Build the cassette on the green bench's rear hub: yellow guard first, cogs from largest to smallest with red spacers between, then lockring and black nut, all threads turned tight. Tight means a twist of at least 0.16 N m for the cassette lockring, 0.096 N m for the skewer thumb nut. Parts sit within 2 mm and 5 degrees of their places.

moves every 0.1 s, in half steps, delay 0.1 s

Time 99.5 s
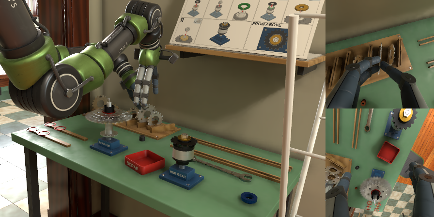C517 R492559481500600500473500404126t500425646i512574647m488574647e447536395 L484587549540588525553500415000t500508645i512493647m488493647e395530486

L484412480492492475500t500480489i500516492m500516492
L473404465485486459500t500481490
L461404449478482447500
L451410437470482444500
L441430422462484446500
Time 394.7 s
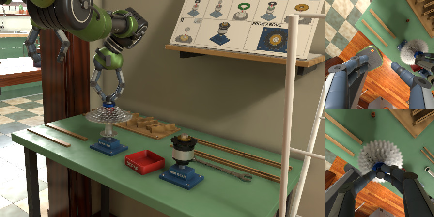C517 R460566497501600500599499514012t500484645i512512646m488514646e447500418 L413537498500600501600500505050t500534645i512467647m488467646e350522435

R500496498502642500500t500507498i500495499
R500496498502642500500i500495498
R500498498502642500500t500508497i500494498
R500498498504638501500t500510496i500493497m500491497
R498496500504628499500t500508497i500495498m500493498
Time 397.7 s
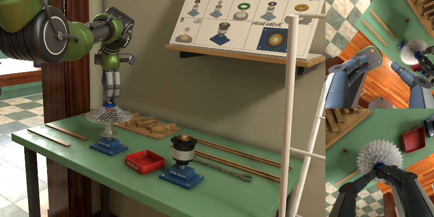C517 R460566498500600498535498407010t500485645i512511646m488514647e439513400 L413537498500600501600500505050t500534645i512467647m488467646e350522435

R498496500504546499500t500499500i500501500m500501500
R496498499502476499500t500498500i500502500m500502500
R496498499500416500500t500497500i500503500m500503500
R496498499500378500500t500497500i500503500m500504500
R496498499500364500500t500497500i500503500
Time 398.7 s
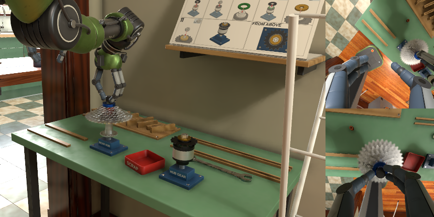C517 R459566498502600500593499464021t500480645i512516646m488520647e445506410 L413537498500600501600500505050t500534645i512467647m488467646e350522435

R497496495500366502500t500505500i500496500m500494499
R497496495500410502500t500499500i500495500m500495500
R497496495498464501500m500501500
R499498496500532500500t500501500i500499500m500499500
R499498498500584500500t500507498i500496498m500496498
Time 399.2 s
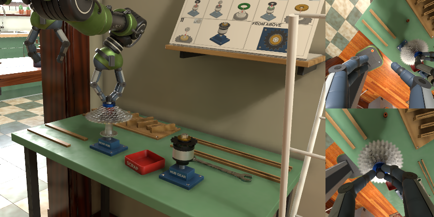C517 R459565497500600500591500542014t500482646i512512647m488515647e448494424 L413538498500600501600500505050t500534645i512467647m488467646e350522435

R499498498500620500500t500512496i500493497m500492497
R499498498500636500500t500513495i500492496m500489496
R500498498502642500500i500491496
R500498498502642500500m500489496
R500496498504642501500
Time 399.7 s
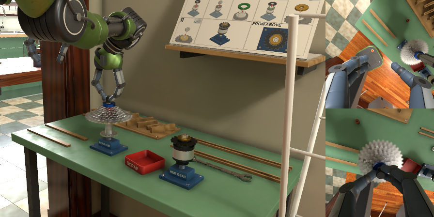C517 R460566498501600499597498474010t500486645i512511646m488515647e445505411 L413537498500600501600500505050t500534645i512467647m488467646e350522435

R500496498504642501500i500492497
R499496498504640499500
R499496498504628499500
R498496500504590499500
hold
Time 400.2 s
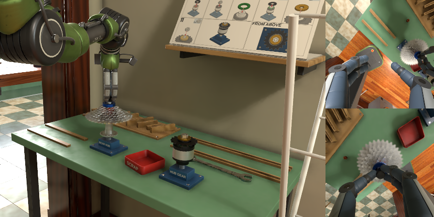C517 R460566498500600498517498401010t500485645i512511646m488514646e438514398 L413537498500600501600500505050t500534645i512467647m488467646e350522435

hold
hold
hold
hold
R498496500502504500500t500506498i500496498m500495498
R496496499500500500500t500499500i500499500m500499500
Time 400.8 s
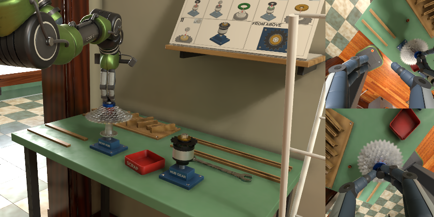C517 R460566498500600500497500400010t500486645i512511646m488514646e436515397 L413537497500600501600500505050t500534645i512467647m488467646e351522435

R496496499500460500500t500498500i500501500m500501500
R494498499500412500500t500497500i500503500m500502500
R496498499500376500500t500497500i500504500m500504500
R496498499502364500500t500497500
R498496500502360500500i500502500
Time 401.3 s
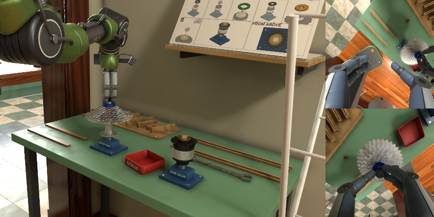C517 R460566497501600499535498406017t500482645i512514647m488517647e439513400 L413537497500600501600500505050t500534645i512467647m488467646e350522435

R498496500501358502500t500500499i500501499
R499496498501358502500t500501500
R499496498500358502500t500503500i500496500m500495500
R499496496500358502500t500503501
R497496495500368502500t500504501m500494500
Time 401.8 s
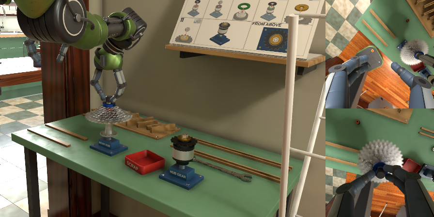C517 R460566498501600500599499484019t500481645i512516646m488518647e446503414 L413537498500600501600500505050t500534645i512467647m488467646e350522435

R495496495500410502500t500502500i500495500m500494500
R497496495500464502500t500500499i500495500m500499499
R499498498500532500500t500504498i500497499m500496498
R499498498500584500500t500509497i500494497m500493497
R499498498500620500500t500512496i500492496m500490496
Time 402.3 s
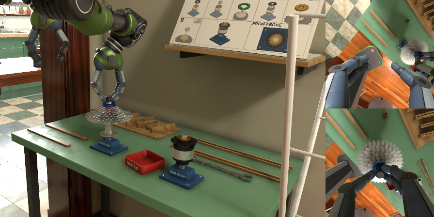C517 R460566497500600500593500537013t500483645i512512647m488515647e448494423 L413538498500600501600500505050t500534645i512467647m488467646e350522435

R499498498502636500500t500510497i500494497m500492497
R500498500502640500500m500491497
R500498500502642500500t500510496i500492497m500490496
R500498498502642500500t500511496m500489496
R500498498502642500500t500512495i500491496m500488495
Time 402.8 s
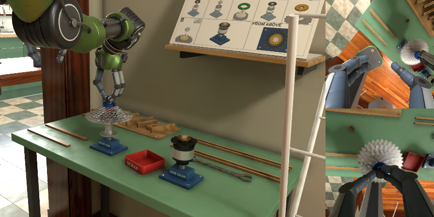C517 R460566498501600499583499445011t500485645i512512646m488514647e444508408 L413537497500600501600500505050t500534645i512467647m488467646e350522435

R500496498504638499500
R500496500504628499500t500509497i500493497m500492497
R500496500504592499500t500503499i500498499m500497499
R498496500502544499500t500499500i500501500m500501500
R496498499500474498500t500498500i500502500m500502500
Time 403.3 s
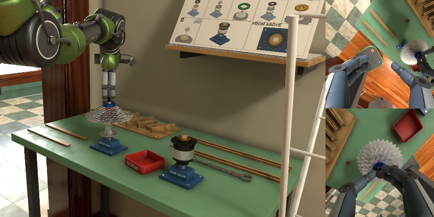C517 R460566498499600499503499400011t500485645i512512646m488515647e437514397 L413537497500600501600500505050t500534645i512467647m488467646e350522435

R496498499500416498500t500497500i500503500m500503500
R496498499500378498500t500496500i500503500m500504500
R499498498502364500500m500503500
R499496498502358500500t500499500i500503500
R499496498501358502500
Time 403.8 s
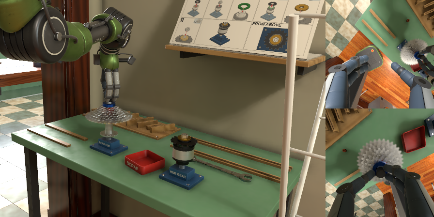C517 R459566498501600499554498416020t500480645i512517647m488519647e440512402 L413537498500600501600500505050t500534645i512467647m488467646e351522435

R499496498501358502500
R499496498500358502500t500504500i500496500m500495500
R499496496500358502500i500495500m500494500
R497496495500368502500t500504500i500495500m500494500
R497496495500410502500t500499500i500495500m500494500
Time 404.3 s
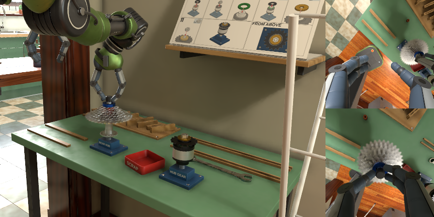C517 R460566498501600500600499506016t500483645i512516647m488516647e447500418 L413537498500600501600500505050t500534645i512467647m488467646e350522435

R497496495500464502500t500499500i500495500m500499500
R499498498500532500500i500498500
R499500498500586498500t500506498i500497498m500494497
R498500500500620498500t500511496i500493496m500491496
R497498497500634500500t500513495i500492496m500488495
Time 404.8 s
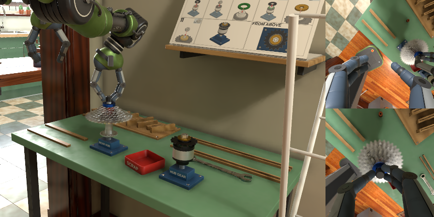C517 R460566498501600500597499523013t500483645i512512647m488514647e448497421 L413537498500600501600500505050t500534645i512467647m488467646e350522435

R499496498501640502500t500512495i500492497
R499496498504642501500m500488495
R500496498504642501500t500511496
R499496498504642501500
R498496500504640501500
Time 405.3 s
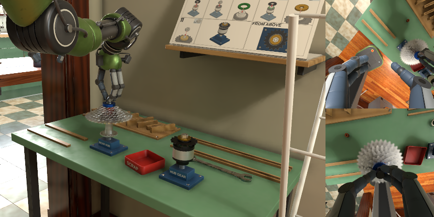C517 R460566498501600499570498429010t500485644i512511646m488513647e442510404 L413537498500600501600500505050t500534645i512467647m488467646e350522435

R498496500504630499500t500508497i500495498m500491497
R498496500504592499500t500503499i500498499m500497499
R498496501502544499500t500499500i500501500m500501500
R496496499500476498500t500498500i500502500m500502500
R496498499500416498500t500497500i500503500m500503500
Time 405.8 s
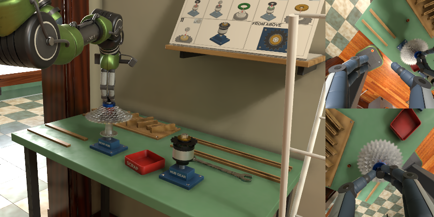C517 R460566498500600500498500400012t500484645i512512646m488515647e436515397 L413537497500600501600500505050t500534645i512467647m488467646e350522435

R496498499500378500500t500497500i500503500m500503500
R498498500502362500500
R498496500501360502500
R499496498501358502500t500501499i500500499
R499496498501358502500t500501500i500502500m500501500
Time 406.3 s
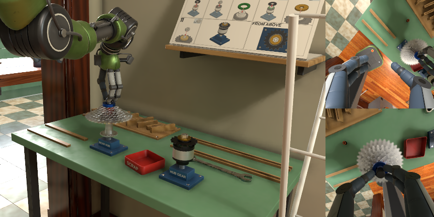C517 R460566498501600499570498429020t500480645i512516646m488518647e442510404 L413537497500600501600500505050t500534645i512467647m488467646e350522435

R499496498501358502500t500503501i500497501m500495500
R497496497500358502500i500497501m500494500
R497496495500368502500t500504500i500496500m500494499
R497496495500410502500t500501500i500494500
R497496495500464502500m500499499
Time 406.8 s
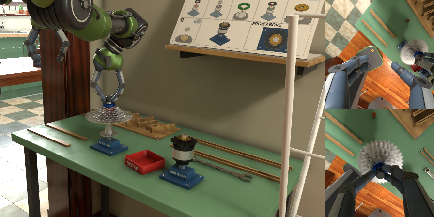C517 R460566498501600500599499516015t500483646i512514647m488515647e448496421 L413537498500600501600500505050t500534645i512467647m488467646e350522435

R499496498500532500500t500503499i500498499m500496499
R499498498500584498500t500508497i500496497m500492497
R499498498500620498500t500512495i500493496m500488496
R499498498500634500500t500509497i500495498m500491497
R499496498501640502500t500509497i500495498m500490496
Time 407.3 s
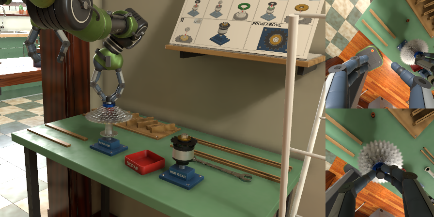C517 R459566498501600500600499504011t500485645i512511646m488514647e447500417 L413537498500600501600500505050t500534645i512467647m488467646e350522435

R500496498501642502500t500510497i500494498m500489496
R500496498502642500500t500511496i500493497m500488495
R500496498502642499500t500511495i500492497m500487495
R499496498502638499500
R499496498504628499500
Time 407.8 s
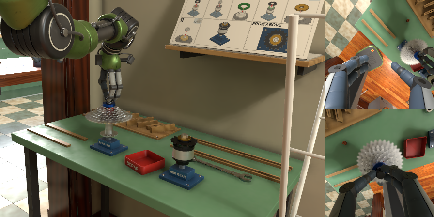C517 R460566498500600498553498415010t500485645i512511646m488514647e441512402 L413537498500600501600500505050t500534645i512467647m488467646e350522435

R498496500504588499500
R498496500504546499500
hold
hold
hold
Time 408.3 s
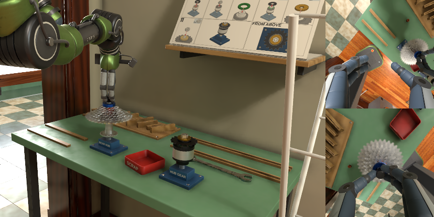C517 R460566498499600500496500400010t500485645i512511646m488514647e436515397 L413537497500600501600500505050t500534645i512467647m488467646e350522435

hold
R498496500500502498500t500506498i500496499m500494498
R498496500500498498500t500499500i500499500m500499500
R496496499499458498500t500498500i500501500m500501500
R496498499499412498500t500497500i500503500m500502500
R496498499500376500500t500497500i500504500m500504500
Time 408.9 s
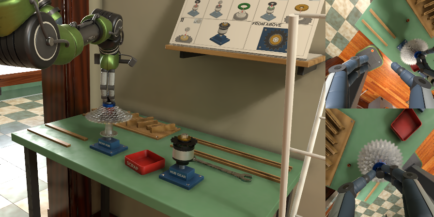C517 R460566498500600500508500400014t500483645i512513647m488515647e436515397 L413537497500600501600500505050t500534645i512467647m488467646e350522435

R496498499500362500500t500497500
R496496499501358502500t500499500i500502499
R498496500501358502500t500501500
R499496498501358502500
R499496496500360502500t500503500i500496500m500494499
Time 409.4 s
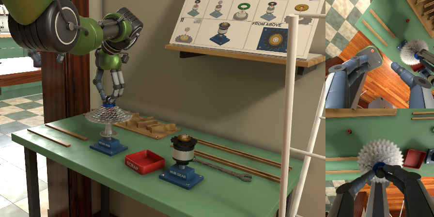C517 R459566498501600500589499455020t500481645i512517646m488519648e443508407 L413537498500600501600500505050t500534645i512467647m488467646e350522435

R497496495500360502500t500504500m500493499
R497496495500368502500m500493499
R497496495500408502500t500499500i500496500m500499499
R497496495500464502500i500496500
R499498498500532500500t500503499i500499499m500496498
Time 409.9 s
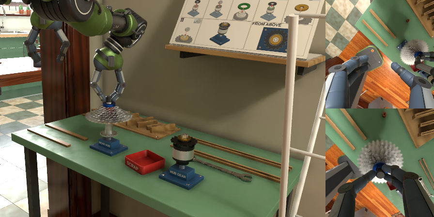C517 R459566497500600500591500541015t500483645i512513647m488515647e448494423 L413537498500600501600500505050t500534645i512467647m488467646e350522435

R499498498500586498500t500508498i500495498m500492498
R499498498500620498500t500512496i500493497m500489497
R499498498500634500500t500509497i500495498m500491497
R500498500501640502500i500495498m500490497
R500498498501642502500t500509496i500494497m500489496
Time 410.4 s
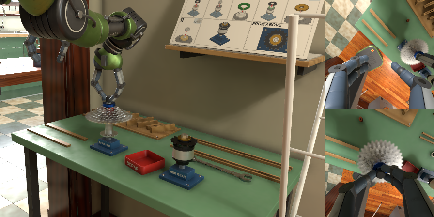C517 R460566498501600499596498474011t500485645i512512646m488514647e446503414 L413537497500600501600500505050t500534645i512467647m488467646e350522435

R500498498504642501500t500510496i500493497m500488496
R500498498502640499500t500511495i500493497m500488495
R500496498502638499500
R498496500504628499500t500508497i500495498m500491497
R498496500504592499500t500503499i500498499m500497499
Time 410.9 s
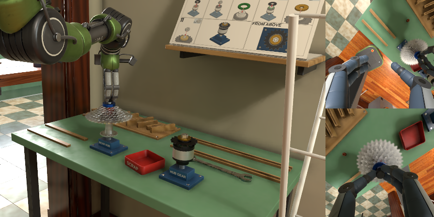C517 R460566498500600498535498406010t500485645i512511646m488513647e439513400 L413537498500600501600500505050t500534645i512467647m488467646e350522435

R498496500504544499500t500499500i500501500m500501500
R498498500502476499500t500498500i500502500m500502500
R496498499500416498500t500497500i500503500m500503500
R496498499500378498500t500497500i500503500m500503500
R496498499500362500500
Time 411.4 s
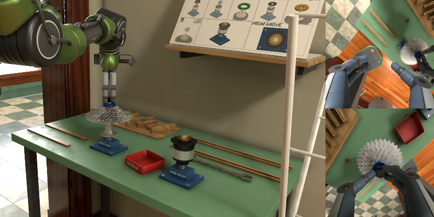C517 R460566498500600499516499401016t500483645i512514646m488516647e437514398 L413537497500600501600500505050t500534645i512467647m488467646e351522435

R498496500502358500500t500499500i500501500
R499496498502358500500t500501500
R499496498501358502500t500501500
R499496496500360502500t500503500i500497500m500494499
R499496496500360502500t500503501i500496501
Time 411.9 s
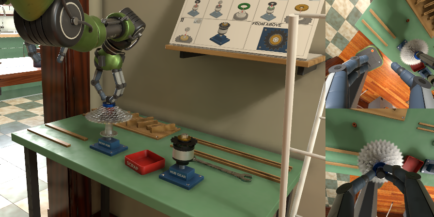C517 R459566498501600500597499474019t500482645i512516646m488518647e445506410 L413537498500600501600500505050t500534645i512467647m488467646e350522435

R497496495500368502500t500503501m500494500
R497496495498408501500t500499500i500495500m500499500
R497496495498464501500i500494500
R499498498500532500500t500504499i500497499m500496499
R499500498500584498500t500510497i500494497m500492497
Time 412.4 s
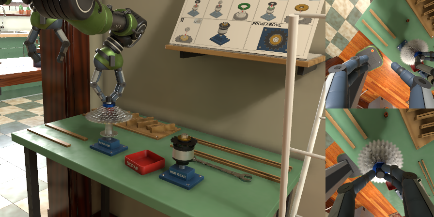C517 R459566497500600500591500540015t500482645i512512648m488515647e448493424 L413538498500600501600500505050t500534645i512467647m488467646e350522435

R499500498500620498500t500513496i500491496m500489496
R499498498502634500500t500510496i500493497m500490496
R499498498502640500500t500511496i500493497m500489496
R500498498502642500500t500511495i500492496m500488495
R500498498502642500500t500512495i500491496
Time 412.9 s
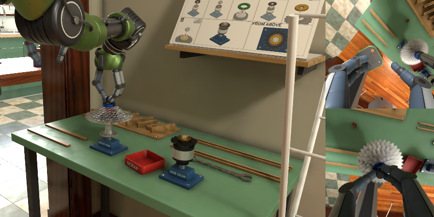C517 R460566498501600499589498454010t500485645i512511647m488514647e445505411 L413537497500600501600500505050t500534645i512467647m488467646e350522435

R500498498504642501500
R499496498504638499500
R499496498504628499500t500509497i500494498m500491497
R498496500504592499500t500503499i500498499m500497499
R498496500504546499500t500499500i500501500m500501500
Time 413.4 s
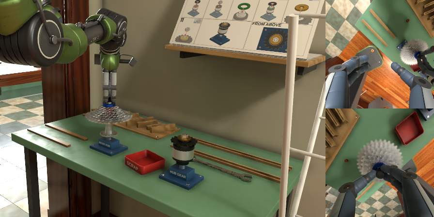C517 R460566498500600499509499400010t500485645i512511646m488514647e438514398 L413537498500600501600500505050t500534645i512467647m488467646e350522435

R496498499500476498500t500498500i500502500m500502500
R496498499500416498500t500497500i500503500m500503500
R496498499500376498500t500496500i500504500m500504500
R498498500500362500500
R498496500502358500500t500499500
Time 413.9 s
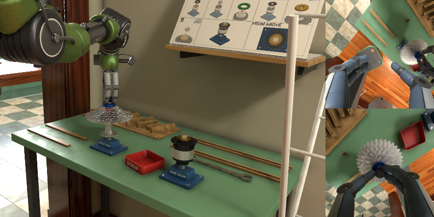C517 R460566498501600499545499411019t500481645i512516647m488518647e439513399 L413537497500600501600500505050t500534645i512467647m488467646e350522435

R499496498501358502500i500500499
R499496498501358502500i500502500
R499496498500360502500t500504500i500496500m500494499
R499496496500360502500
R497496495498368501500t500504500i500495500m500494499
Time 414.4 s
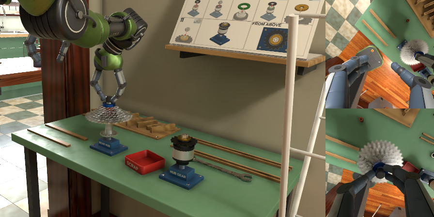C517 R460566498501600500600499495017t500482645i512516647m488517647e446503414 L413537498500600501600500505050t500534645i512467647m488467646e350522435

R497496495500408502500t500499500i500495500m500495500
R497496495500464502500i500495500m500501500
R497498497500532500500t500505498i500497498m500497498
R499500498500586500500t500510497i500493497m500493497
R499498498500620500500t500514495i500491495m500490496
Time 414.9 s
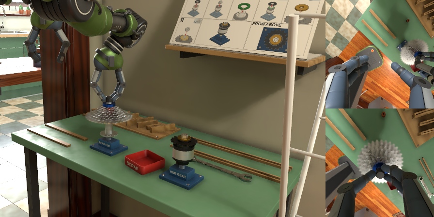C517 R459566498501600500595500530013t500484645i512512647m488515646e448494423 L413538498500600501600500505050t500534645i512467647m488467646e350522435

R499498498502634500500t500510496i500493497m500491497
R500498498502640500500t500510496i500492497m500490497
R500498498502642500500t500510496m500489496
R500496498502642500500
R500496498502642500500
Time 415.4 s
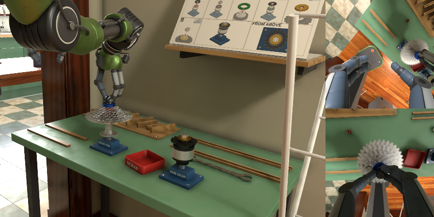C517 R460566498501600499583499445010t500485645i512511646m488514646e444508407 L413537498500600501600500505050t500534645i512467647m488467646e350522435

R499496498504638499500
R498496500504628499500
R498496500504588499500
R498496500504546499500
hold
